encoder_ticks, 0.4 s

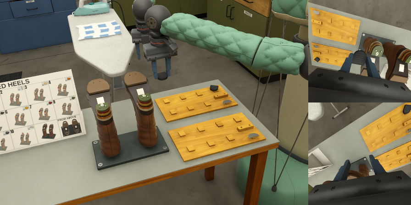R joints 67 62 -80 111 -104 84 -6, 706 -356 302, 1 0 -100, -82 58 -1, 58. L joints 66 11 -72 86 -115 101 138, 794 -134 337, -1 1 -100, 94 -33 -1, 38. Torso joints 883. Base. Camera 1377 656 886, -46 -68 -57, -80 60 -7
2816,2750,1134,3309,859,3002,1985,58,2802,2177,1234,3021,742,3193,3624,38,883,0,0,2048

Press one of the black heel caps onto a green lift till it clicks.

2774,2827,1138,3457,837,2993,2111,58,2834,2121,1232,2875,735,3158,3545,28,883,0,0,2048
